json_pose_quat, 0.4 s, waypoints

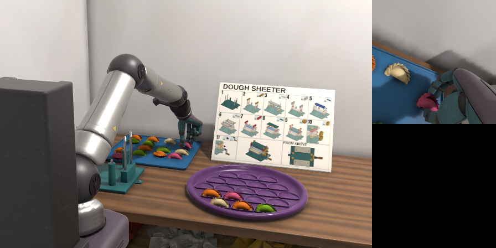R 782 -103 31, 0 0 -100, 95 -31 0, 28, tips 15 24 124, 24 68 125, 6 67 126, -10 40 62, -22 39 57. Base. Camera -701 -413 547, 94 20 -28, 22 -98 3
{"arm": {"position": [0.782, -0.103, 0.031], "rotation": [0.000, -0.809, -0.587, 0.000], "gripper": 0.028, "thumb": [0.015, 0.024, 0.124], "index": [0.024, 0.068, 0.125], "middle": [0.006, 0.067, 0.126], "ring": [-0.010, 0.040, 0.062], "little": [-0.022, 0.039, 0.057]}, "base": [0.000, 0.000, 0.000]}

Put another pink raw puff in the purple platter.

{"arm": {"position": [0.720, -0.113, 0.079], "rotation": [-0.001, -0.796, -0.605, 0.000], "gripper": 0.012, "thumb": [0.016, 0.030, 0.123], "index": [0.023, 0.066, 0.125], "middle": [0.006, 0.066, 0.126], "ring": [-0.010, 0.041, 0.062], "little": [-0.021, 0.040, 0.056]}}
